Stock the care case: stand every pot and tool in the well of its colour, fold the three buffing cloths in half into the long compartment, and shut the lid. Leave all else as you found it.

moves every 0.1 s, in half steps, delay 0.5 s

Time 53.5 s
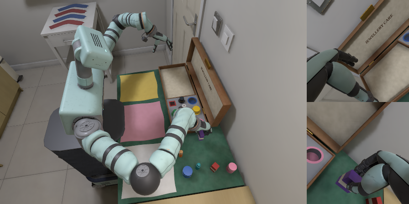C553 R544695344501600500600499503015t512524604i518551606m503552605e483637279 L503655456500600500401500487081t513510603i518411604m503410605e437638508

R451510539
R463520529
R481526514
R493524503502498502500
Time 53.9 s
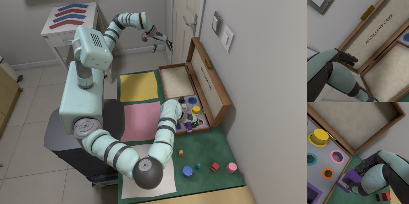C553 R531695355502600500600498505015t513524604i518551606m503552605e486636283 L503655456500600500401500487081t513510603i518411604m503410605e437638508

R498512500
hold
hold
R498498498500500498500
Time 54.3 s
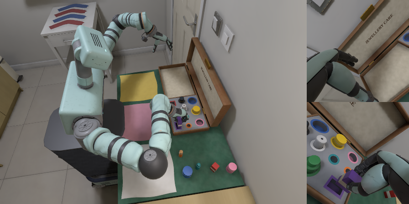C553 R520698364502600500600498507015t513524604i518551606m503552605e490636289 L503655456500600500401500487081t513510603i518411604m503410605e437638508

R501500496502498498500
R501502496
R500502498
R498502500
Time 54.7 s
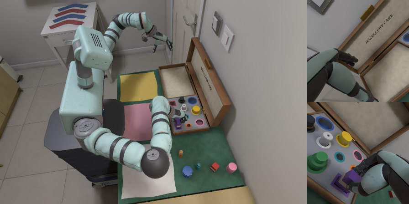C553 R520701365501600501600499507015t513524604i518551606m503552605e491638290 L503655456500600500401500487081t513510603i518411604m503410605e437638508

R498502500
R498506500
R498508500
R498508498
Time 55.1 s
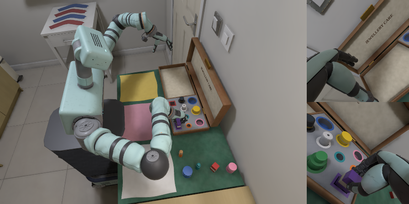C553 R520702364501600502600499508015t513524604i518551606m503552605e490639289 L503655456500600500401500487081t513510603i518411604m503410605e437638508

R498508498
R498508500
R498508500
R498508500
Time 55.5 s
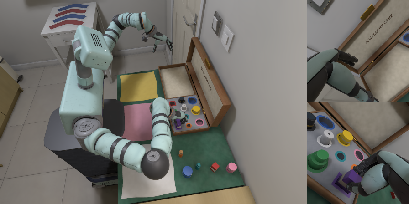C553 R520703364501600502600499508015t513524604i518551606m503552605e491639289 L503655456500600500401500487081t513510603i518411604m503410605e437638508

R498508498
R498504498
hold
hold
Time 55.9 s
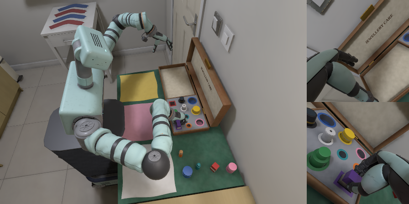C553 R520706364501600502600499508015t513524604i518551606m503552605e491641289 L503655456500600500401500487081t513510603i518411604m503410605e437638508

R498498500t501508498i500495498m500498499
Rt501500500i500499500m500499500
Rt500499500i500501500m500501500
Rt500498500i500501500m500502500
Rt500498500i500502500m500503500
Rt500498500i500503500m500503500
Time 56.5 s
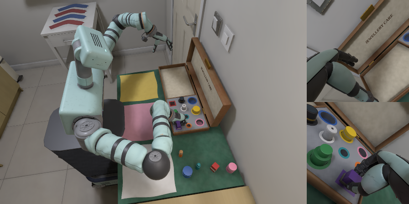C553 R520708364501600502600499508016t513524604i518551606m503553605e491642290 L503655456500600500401500487081t513510603i518411604m503410605e437638508

Rt500493500i500511499m500508500
Rt500492500i500512499m500509500
Rt500494500
Ri500504500m500504500
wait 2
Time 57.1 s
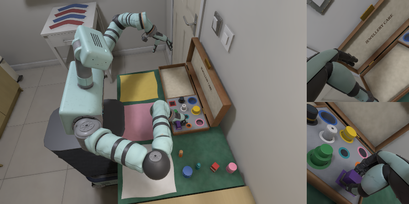C553 R520708364501600502600499508023t512520604i518555606m503556605e491642290 L503655456500600500401500487081t513510603i518411604m503410605e437638508

R498488500
R498472500
R498454498
R499440494
R506442483500506500500
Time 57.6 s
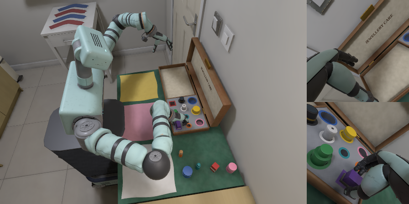C553 R520708364501600502600499508039t512514604i518566605m503565605e491642290 L503655456500600500401500487081t513510603i518411604m503410605e437638508

R518460465500516500500
R528478447498524500500
R532490435498528502500
R533494431500528502500
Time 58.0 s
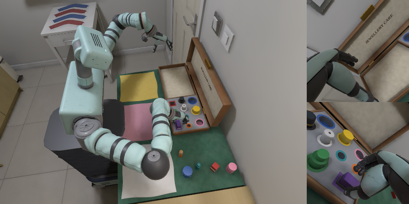C553 R520702364501600502600498508039t512514604i518565605m503565605e490639289 L503655456500600500401500487081t513510603i518411604m503410605e437638508

R535496432500528500500
R535496432498530500500
R537494432498530502500
R538494434498530500500
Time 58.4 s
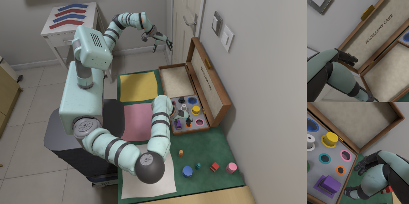C553 R524694357502600501600498498039t512513604i518565605m503565605e486634284 L503655456500600500401500487081t513510603i518411604m503410605e437638508

R538498434498530500500
R540498437500530500500
R541498439500530500500
R541498439498532498500
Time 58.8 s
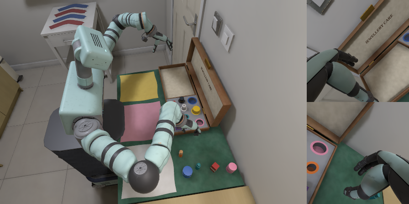C553 R532693342501600501597500476039t512513604i518565605m503565605e482634279 L503655456500600500401500487081t513510603i518411604m503410605e437638508

R541500441498532498500
R542500445498530500500
R542500447498530500500
R534512454500526498500
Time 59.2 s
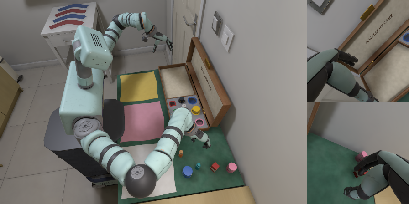C553 R543693326500600501588501452039t512513604i518565605m503565605e480635276 L503655456500600500401500487081t513510603i518411604m503410605e437638508

R523532468500518498500
R512548480498510498500
R504554493
R500546500
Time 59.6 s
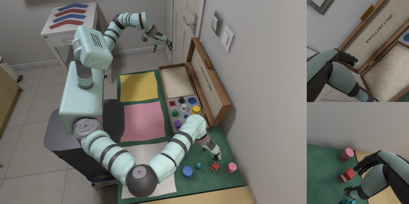C553 R551694315499600500576501435039t512513604i518565605m503565605e481636277 L503655456500600500401500487081t513510603i518411604m503410605e437638508

R498534500
R496520499
hold
hold
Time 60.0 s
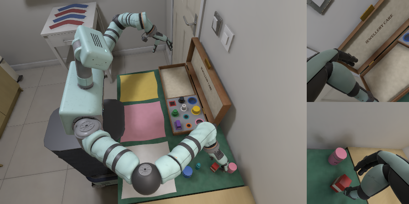C553 R557701307500600500565500424039t512513604i518565605m503565605e484640279 L503655456500600500401500487081t513510603i518411604m503410605e437637508

hold
Rt500506500i500495500m500495500
hold
Rt500506500i500495500m500495500
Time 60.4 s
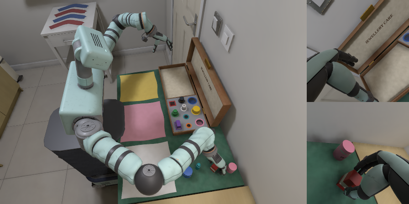C553 R558709307500600500565500424039t512513604i518565605m503565605e485644279 L503655456500600500401500487081t513510603i518411604m503410605e437637508

R498498500t500505500i500495500m500495500
Rt500504500i500495500m500495500
Rt500504500i500495500m500495500
Rt500500499i500499500m500499500
Rt501505498i500497499m500499499
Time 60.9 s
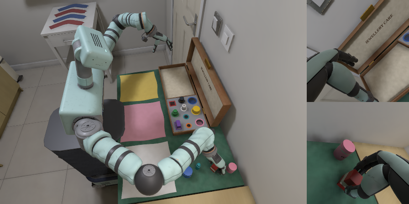C553 R558709307500600500565500424032t512517605i518562605m503562605e485644279 L503655456500600500401500487081t513510603i518411604m503410605e437637508

Rt501511497i500494498m500498498
Rt501515497i500492498m500496499
Rt501513497m500496499
Ri499492498
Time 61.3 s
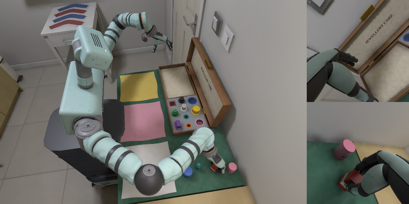C553 R558709307500600500565500424024t513521605i518557606m503557606e485644279 L503655456500600500401500487081t513510603i518411604m503410605e437637508

hold
hold
R498480500m501495498
R498460500
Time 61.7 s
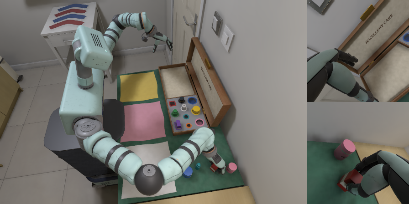C553 R558710307500600500565500424022t513522604i518556605m503557605e485644279 L503655456500600500401500487081t513510603i518411604m503410605e437638508

R498442500
R496432501
R493430513
R488436526500496500500
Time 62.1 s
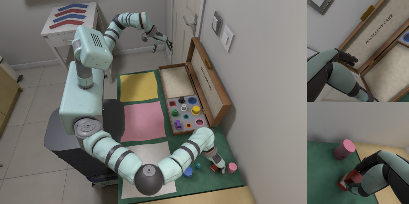C553 R558709307500600500565500424022t513523604i517557605m503557605e485643279 L503655456500600500401500487081t513510603i518411604m503410605e437638508

R479458543500488500500
R472482555500480500500
R470492565500478500500
R467496569500478500500
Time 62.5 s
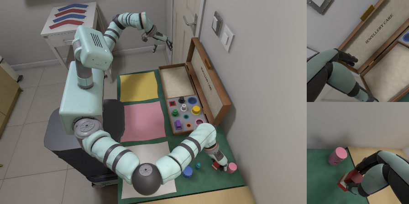C553 R557699307501600500565500424021t513523604i517557605m504557605e484639279 L503655456500600500401500487081t513510603i518411604m503410605e437637508

R467498571500478500500
R467496571500478500500
R467496571500480502500
R467496571500480502500
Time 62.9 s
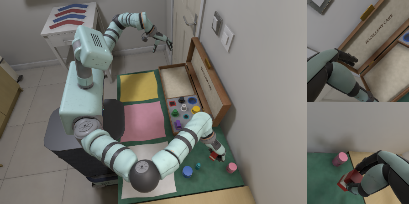C553 R554690316501600500571499430021t513523604i517557605m504557605e483634280 L503655456500600500401500487081t513510603i518411604m503410605e437638508

R467496571500478500500
R465496570500478500500
R465498568500480500500
R467498569500480500500
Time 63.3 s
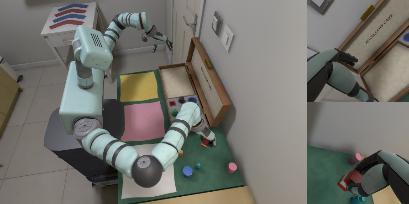C553 R546690334501600499583499445021t513523604i517557605m504557605e486632285 L503655456500600500401500487081t513510603i518411604m503410605e437637508

R467496571500478500500
R467496571500478500500
R465496570500478500500
R465496568502480500500
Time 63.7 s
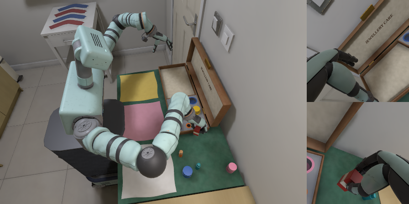C553 R539690347501600499590498457021t513523604i517557605m504557605e489632290 L503655456500600500401500487081t513510603i518411604m503410605e437637508

R467498569502480500500
R467498569500478500500e516510550
R467496569500478500500e514510550
R467496569500480500500e512506551
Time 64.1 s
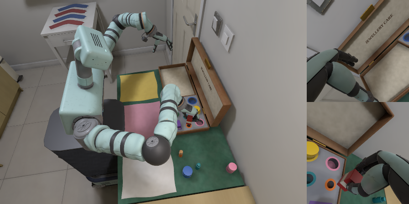C553 R532690363502600498596498472021t513523604i517557605m504557605e492631298 L503655456500600500401500487081t513510603i518411604m503410605e437637508

R467496569500478498500e509506553
R468498567500478498500
R469506561502480500500
R473518550502484500500
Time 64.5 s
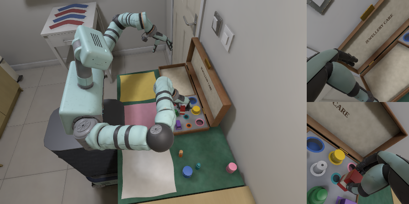C553 R525690379502600498599498488021t513523604i517557605m504557605e496631309 L503655456500600500401500487081t513510603i518411604m503410605e437637508

R484534529500490500500
R493546513
R498540502
R498526498
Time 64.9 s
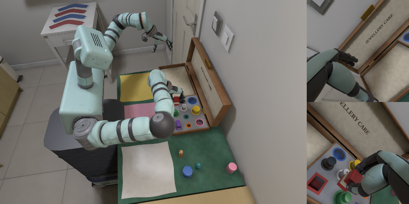C553 R518690394503600498600497504021t513523604i517557605m504557605e497631321 L503655456500600500401500487081t513510603i518411604m503410605e437637508

R496512497
hold
hold
hold
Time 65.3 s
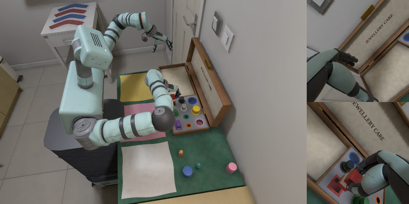C553 R515698402502600498599498512021t513523604i517557605m504557605e499636328 L503655456500600500401500487081t513510603i518411604m503410605e437637508

hold
hold
R501496496
hold
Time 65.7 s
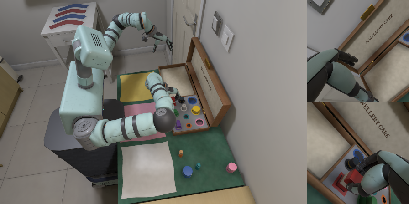C553 R514702402503600498599498512021t513523604i517557605m504557605e499638328 L503655456500600500401500487081t513510603i518411604m503410605e437637508

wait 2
R498498498504496501500
R499500496508492502500
R499500496
R498500498
R498502500502500500500
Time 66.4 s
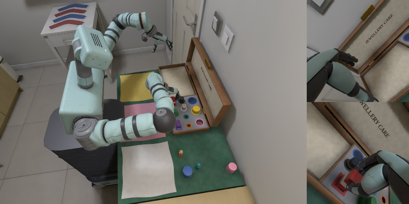C553 R515702402503600498599498512021t513523604i517557605m504557605e499638328 L503655456500600500401500487081t513510603i518411604m503410605e437637508

R498504500
R498506498
R499508496
R496508497
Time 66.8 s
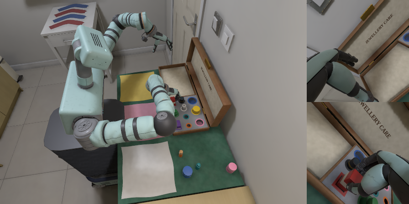C553 R515702402502600502599498516021t513523604i517557605m504557605e500640325 L503655456500600500401500487081t513510603i518411604m503410605e437637508

R496506497
R498506498e500502508
R498508498e498494508
R498508498e498496508
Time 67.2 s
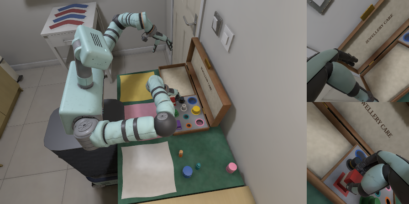C553 R515704402501600502599498516021t513523604i517557605m504557605e500641325 L503655456500600500401500487081t513510603i518411604m503410605e437637508

R498506500e499496504
hold
R498498498
hold
